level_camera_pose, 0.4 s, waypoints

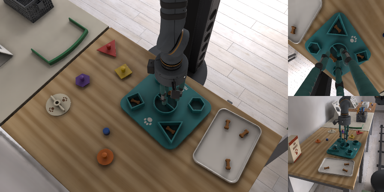R 70 897 478, 3 100 -4, -67 -1 -75, 42. Camera 996, -2 88 47, 100 2 0
R517724370503600496433499425042

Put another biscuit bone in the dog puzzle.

R515726372501600499430500428002
